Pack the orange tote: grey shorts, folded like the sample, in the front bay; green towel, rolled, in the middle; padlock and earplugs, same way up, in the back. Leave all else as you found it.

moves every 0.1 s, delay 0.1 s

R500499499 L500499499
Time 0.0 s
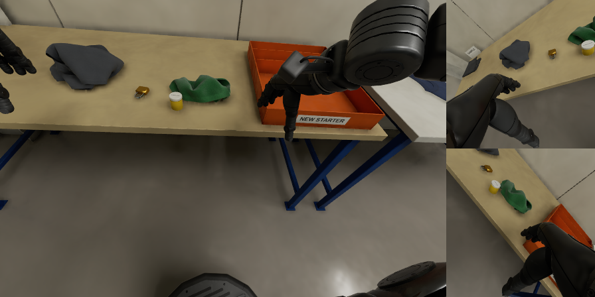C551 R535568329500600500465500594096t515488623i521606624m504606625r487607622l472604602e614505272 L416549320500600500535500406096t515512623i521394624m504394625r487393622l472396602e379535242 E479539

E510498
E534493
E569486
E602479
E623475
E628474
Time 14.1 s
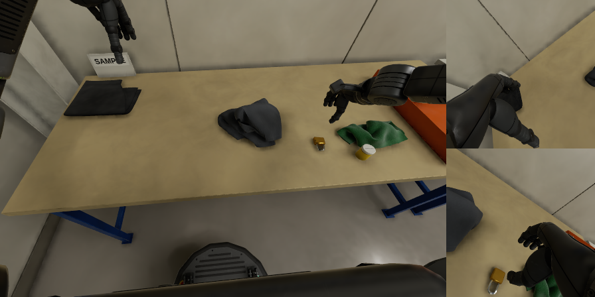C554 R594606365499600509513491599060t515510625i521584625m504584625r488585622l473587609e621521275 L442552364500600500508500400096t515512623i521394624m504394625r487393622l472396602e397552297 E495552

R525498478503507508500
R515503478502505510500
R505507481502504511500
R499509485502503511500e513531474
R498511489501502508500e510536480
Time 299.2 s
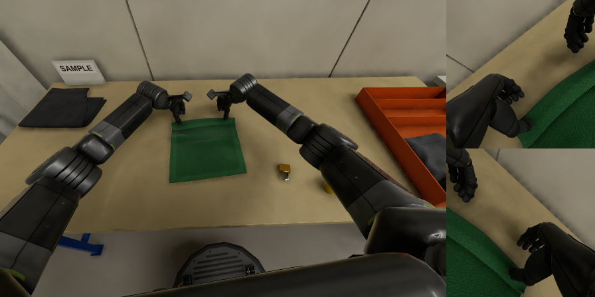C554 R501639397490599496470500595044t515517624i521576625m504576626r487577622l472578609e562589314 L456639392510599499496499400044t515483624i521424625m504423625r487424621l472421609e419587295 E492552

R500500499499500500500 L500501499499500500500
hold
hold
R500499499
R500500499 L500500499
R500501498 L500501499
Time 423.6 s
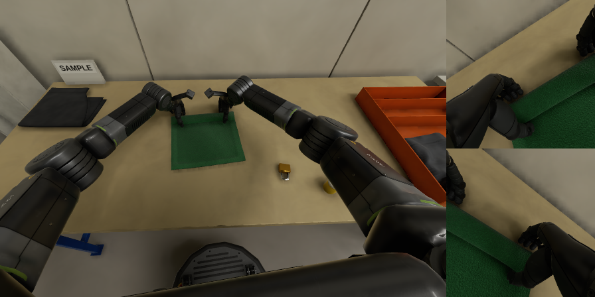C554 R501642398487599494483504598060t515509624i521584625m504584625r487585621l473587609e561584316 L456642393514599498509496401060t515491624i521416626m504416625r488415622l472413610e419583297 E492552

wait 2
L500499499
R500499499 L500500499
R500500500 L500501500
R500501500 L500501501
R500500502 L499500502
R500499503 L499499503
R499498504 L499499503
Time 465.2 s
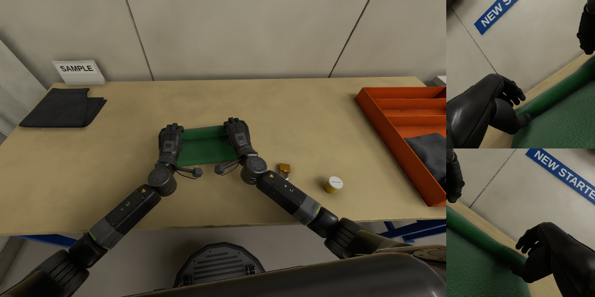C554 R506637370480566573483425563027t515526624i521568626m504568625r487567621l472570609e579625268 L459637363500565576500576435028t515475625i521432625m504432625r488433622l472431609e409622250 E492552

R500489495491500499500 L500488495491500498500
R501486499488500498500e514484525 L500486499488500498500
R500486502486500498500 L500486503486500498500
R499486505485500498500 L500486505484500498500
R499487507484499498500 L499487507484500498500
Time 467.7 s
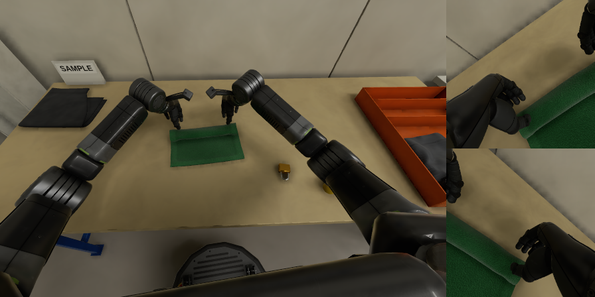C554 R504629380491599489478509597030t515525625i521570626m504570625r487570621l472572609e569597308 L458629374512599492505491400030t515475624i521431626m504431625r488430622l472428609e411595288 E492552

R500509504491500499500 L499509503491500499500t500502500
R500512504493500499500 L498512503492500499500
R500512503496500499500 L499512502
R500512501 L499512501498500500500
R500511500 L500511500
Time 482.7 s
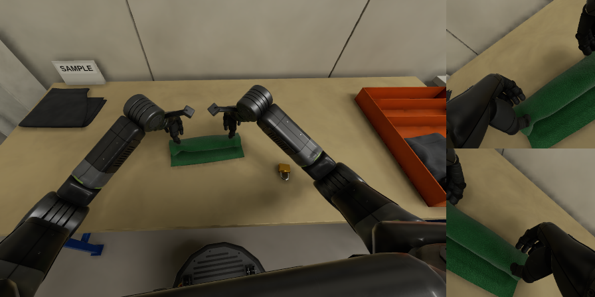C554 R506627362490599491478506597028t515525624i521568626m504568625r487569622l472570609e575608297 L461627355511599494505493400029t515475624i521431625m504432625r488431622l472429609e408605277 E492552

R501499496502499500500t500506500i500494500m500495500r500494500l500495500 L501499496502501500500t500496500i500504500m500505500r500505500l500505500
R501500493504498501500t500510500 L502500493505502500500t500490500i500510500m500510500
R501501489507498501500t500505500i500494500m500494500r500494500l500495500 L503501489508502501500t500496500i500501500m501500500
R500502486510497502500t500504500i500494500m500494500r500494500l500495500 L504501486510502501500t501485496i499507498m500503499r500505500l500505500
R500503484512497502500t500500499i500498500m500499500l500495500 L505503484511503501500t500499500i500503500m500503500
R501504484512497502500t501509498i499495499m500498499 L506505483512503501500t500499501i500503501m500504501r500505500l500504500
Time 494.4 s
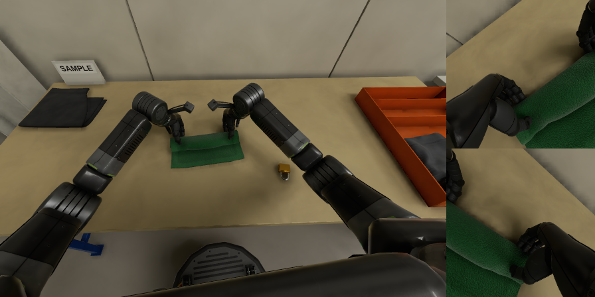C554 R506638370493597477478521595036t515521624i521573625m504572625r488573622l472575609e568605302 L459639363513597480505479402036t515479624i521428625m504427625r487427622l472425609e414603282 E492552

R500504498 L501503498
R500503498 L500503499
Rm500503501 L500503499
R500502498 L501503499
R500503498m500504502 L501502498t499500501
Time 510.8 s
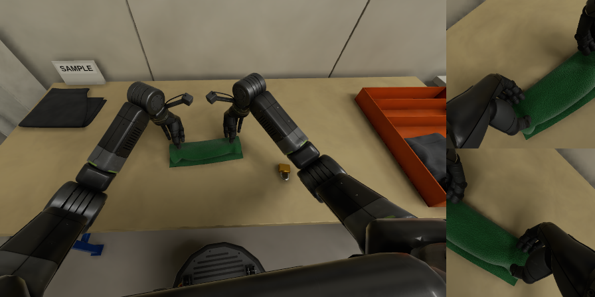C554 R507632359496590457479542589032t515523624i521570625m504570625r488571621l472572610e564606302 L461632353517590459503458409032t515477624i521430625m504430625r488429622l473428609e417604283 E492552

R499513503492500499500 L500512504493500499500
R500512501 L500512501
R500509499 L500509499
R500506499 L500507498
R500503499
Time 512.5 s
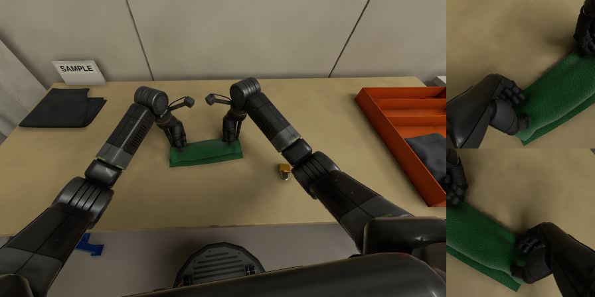C554 R506639360496586449479549585031t515523624i520570625m504569625r487570621l472572610e560604304 L461640354518586452503451413032t515477624i521430625m504430625r488430621l473428609e421603286 E492552

Rr500503501 L501503498
Ri500502501 L501503497r499499501
R501503498i501502501m501504502 Lm501497501r499498501
hold
Rr500504501 Lm501497502
R500503498i500502500m500505502
Rr499504501 Li500499501m500496502r500497501
Rt500503500i500497500m500500501r499500501l500497500 Lt500497500i500501500m500500501r500502500l500502500
R500503497t500505500i500495500m500496501r500496500l500495500 Lt500495500i500504500m500504500r500505500l500505500
R500504497i500495500r500496500 L501504497499500500500i500505500
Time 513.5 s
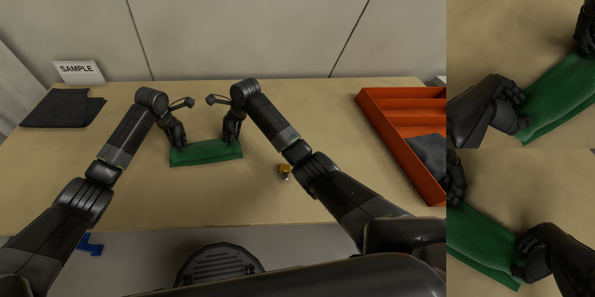C554 R506639360497586449480549585031t515524624i521569625m504569625r488570621l472572610e560604304 L462640354518586452503451413031t515476624i521430626m504431625r487430622l473428609e421603286 E492552

R501504496t500504500i500495500m500496500r500495500l500494500 L501504496t500496500i500504500m500504500r500505500l500505500
R501503496t500504500i500495500m500496500r500496500l500494500 L501503496t500496500i500504500m499504501r500504500l500505500
R501503496t500504500i500495500m500496501r500496501l500494500 L500503496t500496500i500504500r500504501l500505500
R501503496t500504500i500495500r500497501l500494500 L500503496t500495500i500504500m500503501r500504501l500506500
R501504496t500505500i500495500m500497501r499496501l500494500 L500503496t500495500i500504501m500504501r500504500l500506500
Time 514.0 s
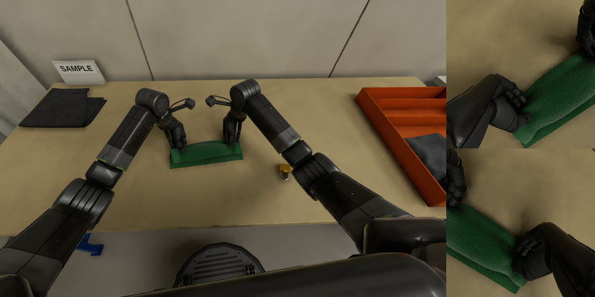C554 R506640359497586449480549585016t515529625i521560625m504561625r488562621l472563610e560605303 L462641353518586452503451413018t515471625i521438625m504439625r487439621l473436609e421604285 E492552

R501504496t500506500i500495500m500496500r499496500l501494500 L500504496t500494499i500504500m500504500r500505500l500506500
R501504496t500507500i500494500m500496501r500495500l501494499 Lt500493499i500505500m500504500r500505500l500506500
R501504496t500506499i500494499m500496500r500495500l500494499 L500504496t499492499i500506499m500505500r500504500l500506500
R501504496t499503499i500493499m500496500r500496500l500494500 Lt499498500r500505500l500506500
R501505496i500493499m500495500r500496500 L500503496i500506500m500504501r500505500l500506500
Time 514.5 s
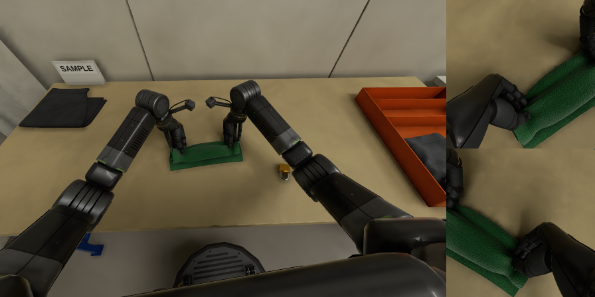C554 R506641359496586449479549585008t516532626i521554626m504555625r488554621l473554609e561605303 L462642352518586452503451413009t516469625i521444626m504445625r488446621l472445610e421604285 E492552

R502504497r500496500l500497500 L500503497t499498499m500505500
Ri500496499m500496500r500496500 Li500506499m500505500r500504500
Rt499507499i500499500m500499500 Lt499490498i500503499m500501500
Rt500516496i499496498m500498499 L500503497t500481495i500506497m500502498
Rt501524493i499492497m500496498 Lt501473491i499510495m500503497
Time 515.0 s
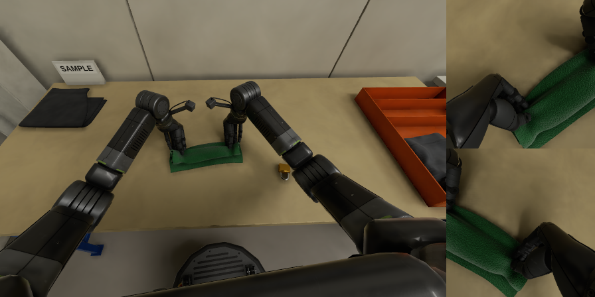C554 R506641358496586449479550584004t516529626i521547624m504550625r488548621l472549609e561606303 L462642352518586452503450413007t516472626i521450626m504451626r487452622l472451610e421605284 E492552

Rt502529490i498489495m500494497 Lt502471490i499512495m500505497
hold
Ri497490495 L500502499
Rt501528490
Ri495492496
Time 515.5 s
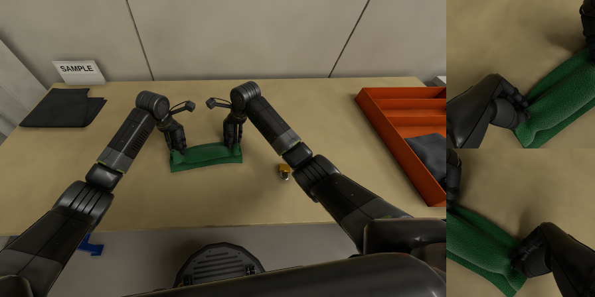C554 R506641358496586449479550584001t517531626i525545624m504549625r488548621l472549609e561606303 L462642352518586451503450413002t516468625i522449626m504452624r487453622l472451610e421605285 E492552

R501502499501500500500 L500502499501500500500
R501500498503500500500t501528490 L500500498503500501500i498513495
R502499498506501501500 L500498498506500501500
R502496497510501501500 L500495497510500502500
R502494496513500501500i496490495m501494497 L500492497513500502500t501473490m501504498
R502493497515500502500 L500491497515500502500i497513494m501505498
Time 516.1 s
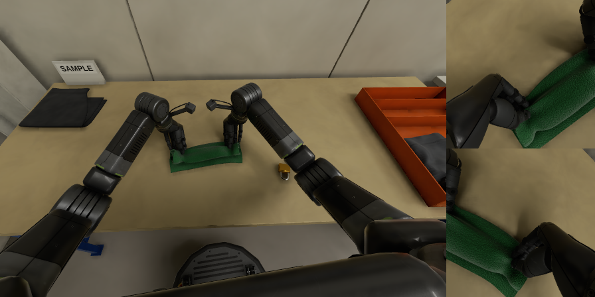C554 R506641358495589455479543588001t516532626i523546624m503550625r488547621l472549609e563608300 L462641352517589458503457410002t517467625i523449626m503452624r487453622l472451610e419606282 E492552

R502492497517500502500t502527490 L500490497517500502500t501473490
R502491497517500502500i501488495 L500491496517500503500i497514494
R501491496517500503500 L500491497517500503500
R501493497517500503500 L500492497517500502500
R501493497518500502500 L500493497517500502500
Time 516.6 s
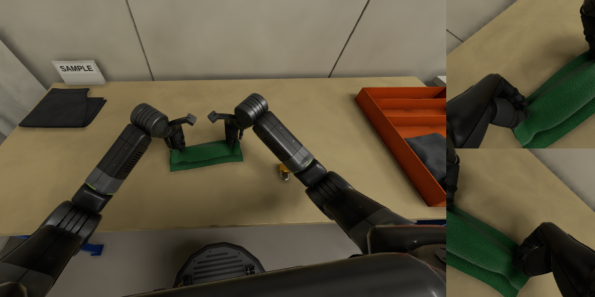C554 R507637358492598482478516596000t516537625i520545624m504550625r488547621l472549609e571613293 L462637352512598485505484401001t516465625i522447626m504451625r487453622l472451610e413611274 E492552

R501493497518500502500m501493497 L500493497517500502500
R500494497517500503500 L500494497517500502500
R500495497516500503500 L500495497517500502500
R500495497517500503500 L500496497517500503500
R501496497517500502500 L501496497517500503500
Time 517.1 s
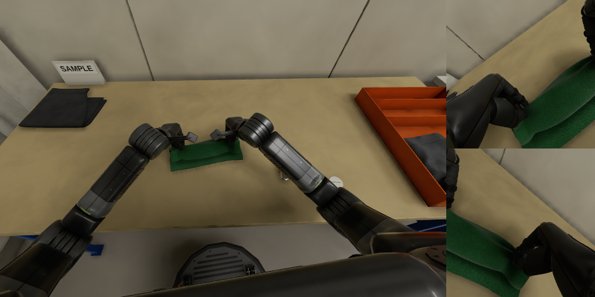C554 R507634358488599512478486597000t515538624i521546624m504550626r488547621l472549609e577618284 L461634352509599514505514401001t516464625i522447626m504450625r487453622l472451610e409616264 E492552

R501497497517500502500 L501496497517500502500
R500497498517500502500 L500497497517500502500e496508479
R500497498517500503500 L500498498517500502500
R500498498517500503500 L500499498517500502500
R501499498518500503500e504508475 L500499498517500502500
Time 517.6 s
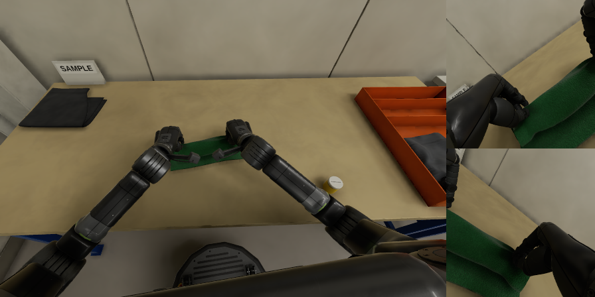C554 R507632358484590540479457588000t515538624i521546624m504550626r488547621l472549609e581622273 L462632352505590543504543410001t516464625i522447627m504450626r487453622l472451610e407620253 E492552

R501501497518500502500 L500500497517500503500
R501502497517500502500 L500501497517499503500
R500503497516501502500 L501503498517499502500
R500504498514501502500 L501504498515500502500e512509479
R500504499512500502500 L500504498512500502500
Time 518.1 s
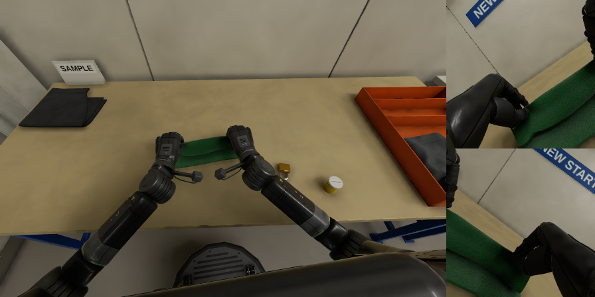C554 R507632358481574565482432571000t515539624i521546624m504551626r488547621l472549609e580627259 L462632352501574567502567426000t516463625i522446627m504449626r487453622l472451610e411625241 E492552

R500503499508500501500 L500503499508500501500
R500502499504500500500 L500502500504500501500
R501500500502500500500
L500499500501500500500
hold
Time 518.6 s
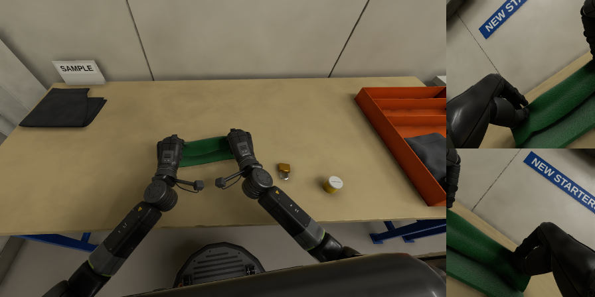C554 R507633358480565574483424562000t515539624i521546624m504551626r488547621l472549609e576630252 L462633352500565576500576435000t516463625i522446627m504449626r487453622l472451610e415627236 E492552

hold
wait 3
R500500502 L499500502
hold
hold
hold
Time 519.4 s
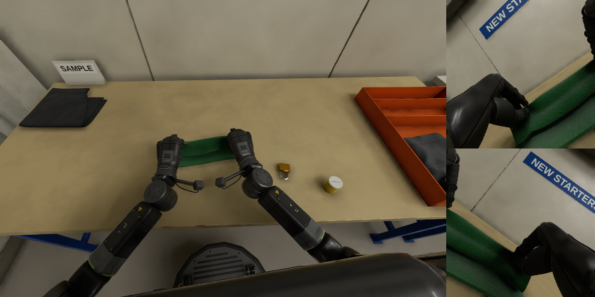C554 R507633358480564574483424562000t515539624i521546624m504551626r488547621l472549609e576630252 L461633352500564577500577436000t516463625i522446627m504449626r487453622l472451610e415628236 E492552

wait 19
R500499501497500500500 L500499501497500500500
R499499502494500499500 L500499502494500499500
R499498504490500499500 L500498504490500498500
R500499505487500498500 L499499505487500498500
R499498504484500498500 L499498506484500498500
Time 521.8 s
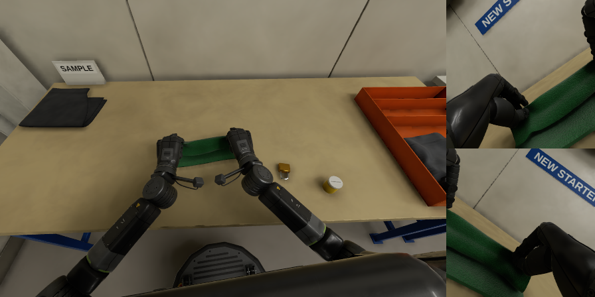C554 R507633359480570569482429568000t515539624i521546624m504551626r488547621l472549609e578628256 L462633352501570571501571430000t516463625i522446627m504449626r487453622l472451610e413626239 E492552

R499499504483500497500 L499499505483500498500
R499499505482500497500 L499499505482500498500
R499500505482500497500e501487532 L499500505482501498500
R499500505482500498500 L500500506482501497500
R499500505483500498500 L499500506482500497500
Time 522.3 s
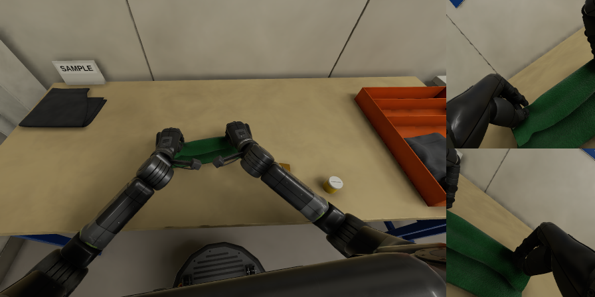C554 R506634360484588545480452585000t515539624i521546624m504550626r488547621l472549609e581623272 L461634354504588548503548412001t516463625i522447627m504449626r487453622l472451610e409621252 E492552

R499500505483500498500 L500500505483500497500
R499501505482500497500 L500501505483500498500e501487526
R499501505482500497500 L499502505482500498500
R499502505483500498500 L499502505482500498500
R500503505483500498500 L499502505483500497500
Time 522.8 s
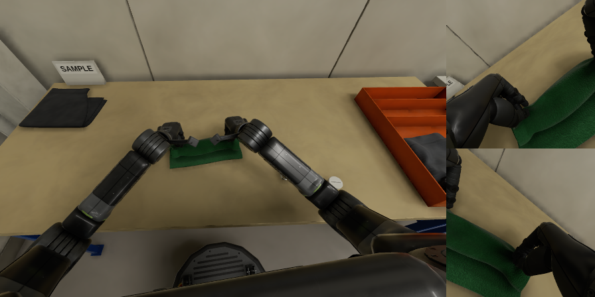C554 R506636361488598516478482596000t515539624i521546624m504550626r488547621l472549609e577617285 L461636356508598519505518402001t516464625i522447626m504450626r487453622l472451610e409615265 E492552

R500503505483500498500 L499503505483500497500
R499503505482500497500 L499503505483500498500
R499504505483500497500 L500504505483500498500
R499504505484500498500 L500504505484500498500
R500505504485500498500 L499504504485500498500
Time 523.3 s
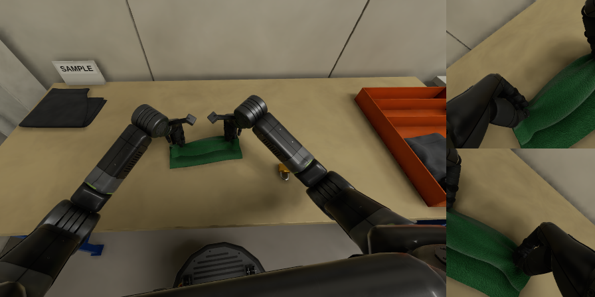C554 R506638363492599485478513597000t515539624i521546624m504550626r488547621l472549609e570612295 L461638358512599488505487401000t516464625i521447626m504450625r487453622l472451610e414609276 E492552

R500504503488500498500 L500503503488500498500
R499503501492500498500 L499503502491500499500
R500502500496500499500
hold
hold
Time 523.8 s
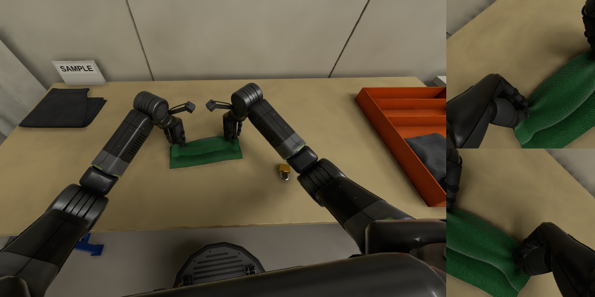C554 R506639364494594467479531593000t515539624i521545624m504550626r488547621l472549609e564607301 L461639359515594470504469405000t516465625i521448626m504451625r487453621l472451610e418605282 E492552

L500500499
hold
R500499499500500500500
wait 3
R500499499500500500500
hold
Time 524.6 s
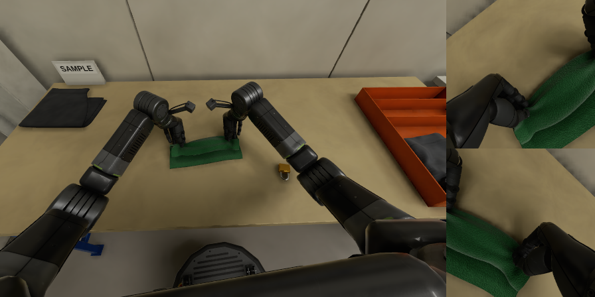C554 R506639364494594467478531592000t515539624i521545624m504550626r488547621l472549609e564607301 L461639359515594470504469405000t516465625i521448626m504451625r487453621l472451610e418605283 E492552

hold
hold
hold
Rt502518493i499493497m500496497r499502501l500502501 L500500499500500500500t501479492i499512495m501503498r500497501l500498500
Rt501504497i500506501m500506499r499511502l498511501 Lt500492496i499499499m500493500r500492500l498491501
Rt500488500i501520502m500514500r499521501l499522501 Lt499508499i499485500m500486500r499482501l499479501
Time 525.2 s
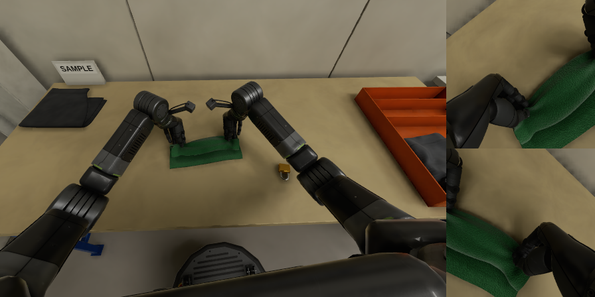C554 R506638364494594467478532592000t515539624i522545624m504551625r487548622l472550610e564607301 L461639359515594469504469405001t517465625i522448626m504450625r488452622l472450610e418605283 E492552

Rt500482501i500524502m500517500r500525501l500521500 Lt498514499i499481500m500482500r500480500l500481500
Rt501482502i500525500m500514500r501516500l501513499 Lt499517500i499482499m500484500l501486499
Rt500490501i498521498m500514500r501507499l502507499 Lt500511500i500488498m500487500r501491499l502494499
Rt500497500i498516498m500511500 Lt500504500i500496499m500494500r500494500l501494499
Ri498510498m500506500 Li501500500
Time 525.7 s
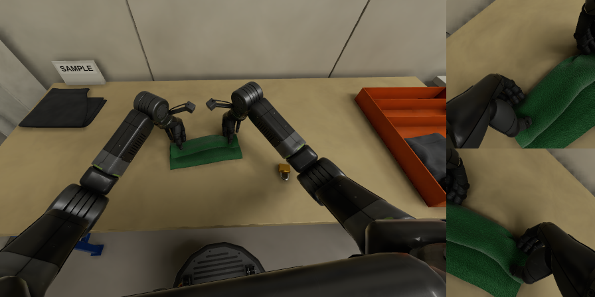C554 R506639364494594467478532592037t515521625i521573624m504573625r488573622l472573610e564607301 L461640358515594469504469405037t515479624i521426625m504428625r488430621l472429610e418605282 E492552

Rm500499500 Li500502501
Rt500504500i501503501m500499500 Lt500498500i500499500m500499500r500501500l500501500
Rt501510499i501497502m500499500 Lt500493500i500501500m500501500r500503500l500504500
Rt501517496i501492501m500498499 Lt501489499i500502500m500502500
Rt502519495i500489500m500496499 Lt501488498i500504499l500502500
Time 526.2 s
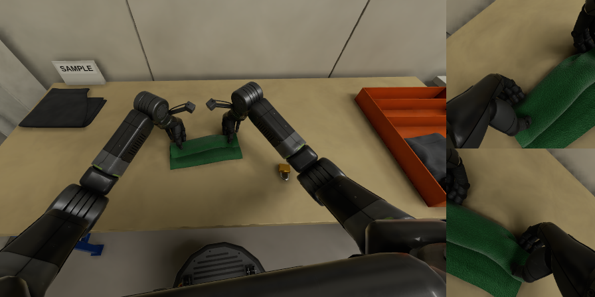C554 R506639364494594467478532592035t515527624i521580625m504575625r488573622l473574609e564607301 L461640358515594470504469405034t515476624i521427625m504427625r487429622l472427609e418605282 E492552

Rt501511497r500499500l500499500 L500499499t501492499i500504500m500503500r500502500l500502500
Rt500502500i500497500r500498500l500498500 Lt500498500r500503500l500503500
Rt499496502m500498500r500497500l500497500 Lt499502501i500501500r500503500
Rt499494502i500502500m500499500r500497500 L500498499m500502500r500503500l500503500
Rt499494502i500502501l500498500 L500497499r500503500
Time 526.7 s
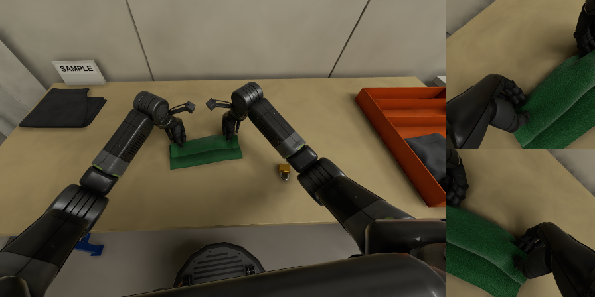C554 R506639364494594467478531592018t516538622i521571625m504571624r488570622l473572609e564607301 L461640358515594470504469405023t516468623i521431625m504430625r487433622l472431609e418605282 E492552

R500498499m500500501r500498500 L500495499t500502500l500502500
R500495499t500496501i500501500 L500493499
R500492499l500499500 L500491499t500502501i500499501
R500491499 L500491499
R500491499t500489501i500499501m500502500r500505500l500504500 L500491499t500508501i500497501m500496501r500492500l500492500
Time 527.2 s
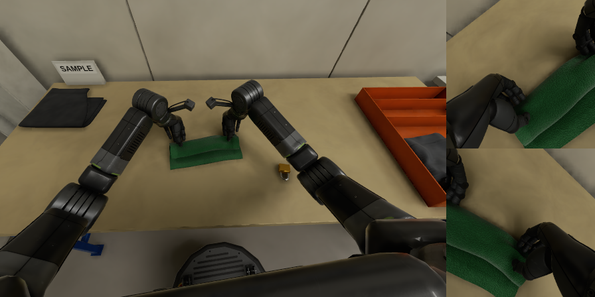C554 R506637364494594467478531592025t515532624i521573625m504571625r488568622l472570609e564607301 L461637358515594470504469405025t515471624i521430625m504432625r487436622l472433609e418605283 E492552

R500492499 L500493499
R500494499 L500495499i500498500r500493500
L500497499
hold
hold
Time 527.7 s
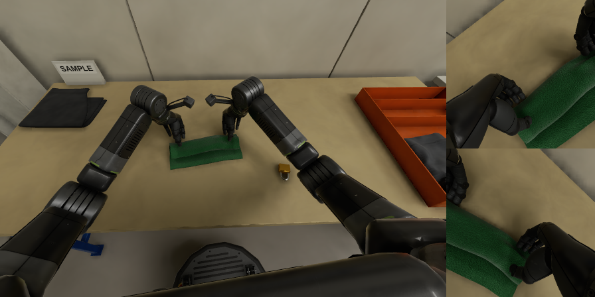C554 R506635364494594467478531592036t515522624i521572626m504573625r488573622l472574609e564606302 L461635358515594470504469405036t515478625i521428626m504428626r487427622l472426609e417604283 E492552

hold
hold
hold
R500499498 L501498498
hold
R501499498
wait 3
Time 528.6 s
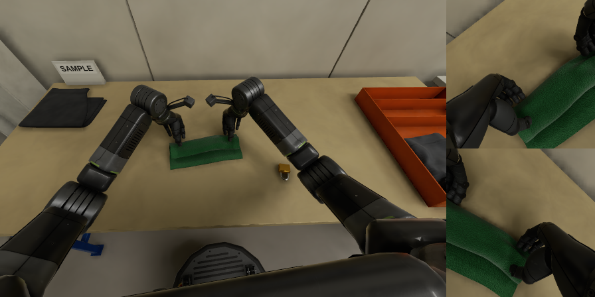C554 R506635364494594467478531592036t515522624i521572626m504573625r488573622l472574609e564606302 L461634358515594470504469405036t515479625i521428626m504428626r487427622l472426609e417604283 E492552

R500500500502500500500t500501500i500498500m500498500r500498500l500498500 L500500498501500500500t500498500i500502500m500502500r500502500l500502500
R500501501503501501500 L500501497503500500500
R499503501504501501500 L501503496504500501500
R499504501505500501500t500501500 L501505496505500501500
R500505501505500500500 L502506497505500501500
R501506501504500500500 L501507497
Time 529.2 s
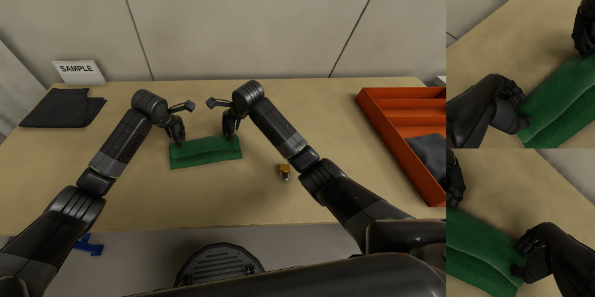C554 R505636365493596472479526594033t515523624i521570626m504571625r488571622l472573609e565607300 L461636357514596474504474404032t515477625i521430626m504430626r487429622l472427609e416606281 E492552

R500507501503500500500 L501507498502500500500
R500507500 L500506499502500500500
R500505499 L500505499
R500503499 L500503499
hold
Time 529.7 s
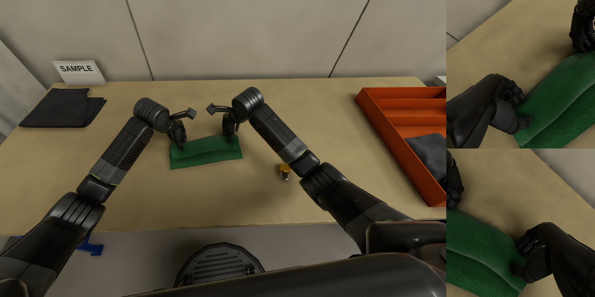C554 R505640365493597476479522595032t515523624i520570626m504571625r488571622l472573609e566609298 L461640357513597478504478403032t515477625i521430626m504430626r487429622l472427609e416608278 E492552

hold
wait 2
R500500499t499500500 L500500499
R500501499 L500502499
R500503498 L500503499
R500504498 L500503498
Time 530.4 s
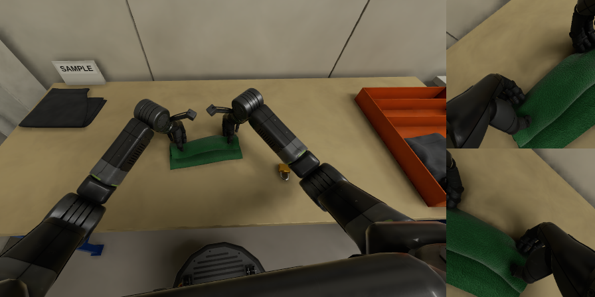C554 R505641365493597476479522595032t515523624i520570626m504570625r488571622l472573609e566609298 L461641357513597478504477403032t515477625i521430626m504430626r487429622l472427609e416608278 E492552

R500504498 L501503498t499500500m500499500
R500504498 L501503498
R500504498500500500500i501500499
L500503498t499501499
hold
